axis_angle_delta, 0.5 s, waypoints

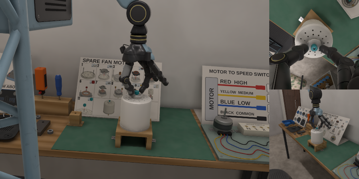R 563 -232 1005, 2 -4 -100, 66 -75 4, 27, tips 0 -26 176, 30 125 157, 0 24 178, -30 123 158. Base. Camera -286 -278 1285, 95 6 -32, 9 -99 6

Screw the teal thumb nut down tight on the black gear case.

position: 0.2 -0.1 0.1; rotation: 0.05 0.06 1.00 38.8; gripper: 2.7; thumb: 0.0 0.0 0.0; index: 0.0 -0.1 0.0; middle: 0.0 0.0 0.0; ring: 0.0 0.1 -0.1
base: 0.0 0.0 0.0
